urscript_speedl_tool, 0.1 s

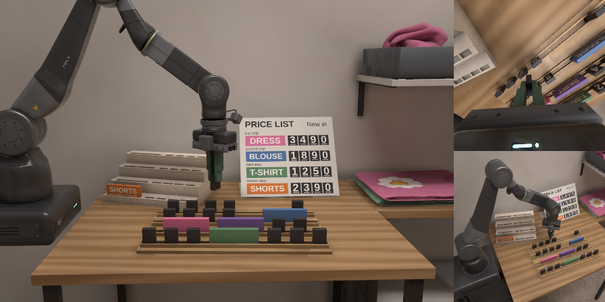R -33 306 1138, 1 100 0, 80 0 -60, 11. Base. Camera 1225, 0 20 98, 100 1 0

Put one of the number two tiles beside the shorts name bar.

speedl(in_tool([0.016, -0.140, -0.002, -0.01, 0.01, -1.30]), a=5)
rq_move(255)
set_base([0.000, 0.000, 0.00])
